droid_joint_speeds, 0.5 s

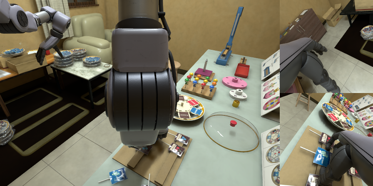R joints -41 1 79 -69 -25 109, 141 -307 13, 4 4 -100, 70 -72 -1, 33, tips 15 13 111, 24 79 112, 5 43 75, -11 40 66, -27 38 59. L joints 39 -3 52 147 105 -62, 567 235 210, 8 -2 -100, 49 -87 6, 96, tips 15 12 123, 26 -105 124, 5 -106 125, -16 -106 122, -40 -102 103. Torso joints 670. Base. Camera -368 -214 572, 84 -5 -54, -5 -100 3

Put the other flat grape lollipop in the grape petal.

[0.00, -0.01, 0.00, 0.02, -0.01, -0.02, 0.72, 0.001, 0.011, -0.005, 0.000, -0.010, -0.005, 0.000, 0.000, 0.000, 0.000, 0.000, 0.000, 0.000, 0.000, 0.000, 0.00, 0.00, 0.01, 0.00, 0.00, 0.00, 0.00, 0.000, 0.000, 0.000, 0.000, 0.000, 0.000, 0.000, 0.000, 0.000, 0.000, 0.000, 0.000, 0.000, 0.000, 0.000, 0.000, 0.000, 0.000, 0.000]
